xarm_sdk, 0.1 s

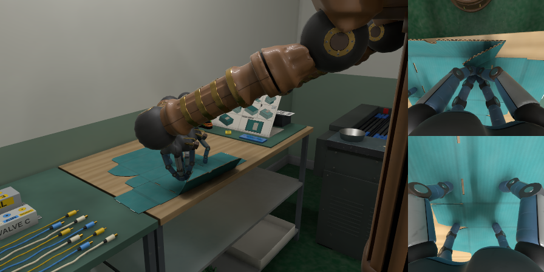R 817 -131 21, 1 0 -100, 76 65 1, 140, tips 0 -80 179, 80 0 179, 0 80 178, -81 1 179. L 677 60 58, -12 -5 -99, -65 76 4, 0, tips 0 9 179, 10 1 180, 0 -8 179, -10 0 179. Base. Camera -147 939 642, 59 -73 -33, -78 -63 -1
right.set_servo_cartesian([817.1, -130.8, 20.6, 179.6, 0.0, 130.5])
right.set_gripper_position(610)
right.move_thumb(0.0, -79.9, 178.8)
right.move_index(80.3, -0.1, 178.6)
right.move_middle(-0.3, 79.9, 178.5)
right.move_ring(-80.7, 1.3, 178.6)
left.set_servo_cartesian([676.7, 60.0, 57.6, 177.8, -7.5, -139.5])
left.set_gripper_position(0)
left.move_thumb(0.0, 9.2, 179.1)
left.move_index(9.7, 0.5, 180.4)
left.move_middle(0.2, -8.4, 179.1)
left.move_ring(-9.8, 0.2, 179.4)
base.move(0.0, 0.0, 0.0)

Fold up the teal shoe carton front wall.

right.set_servo_cartesian([813.6, -131.1, 3.9, 179.9, 0.0, 131.3])
right.set_gripper_position(612)
right.move_thumb(0.0, -79.9, 178.9)
right.move_index(84.7, -3.6, 179.8)
right.move_middle(-0.3, 80.0, 178.4)
right.move_ring(-84.8, 5.0, 179.6)
left.set_servo_cartesian([677.8, 58.3, 65.6, 178.3, -6.5, -139.6])
left.move_thumb(0.0, -14.6, 162.3)
left.move_index(-27.2, 0.0, 152.0)
left.move_middle(0.2, 25.5, 152.8)
left.move_ring(24.7, 0.2, 152.9)
base.move(0.1, -0.1, 0.0)
